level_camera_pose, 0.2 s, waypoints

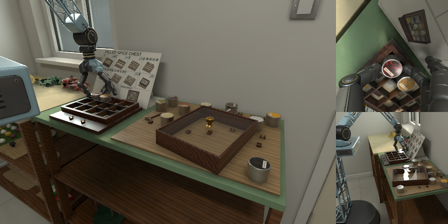R -381 311 977, 3 100 1, 96 -4 29, 55, tips 0 -40 176, 30 95 176, 0 38 178, -30 94 176. Base. Camera 381, 0 40 92, 100 0 0
R405578494503600501596496529055t500500500i500500500m500500500r500500500 B500500500

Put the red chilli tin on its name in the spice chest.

R405578494503600501596496529066t500494500i500522488m500505499r500518491
